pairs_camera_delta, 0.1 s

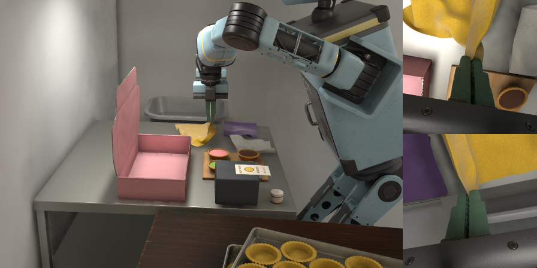R 36 -125 1705, 0 94 34, -100 -1 3, 2. L 31 -52 1502, 1 93 36, 100 0 -3, 2. Base. Camera 580, 3 -94 -35

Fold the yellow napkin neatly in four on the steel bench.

R: position x=-16 y=-19 z=-6 rotation rx=+0.0 ry=-0.6 rz=+2.0 grip=-2 | L: position x=-17 y=-19 z=-8 rotation rx=+0.1 ry=-0.7 rz=+2.0 grip=-2
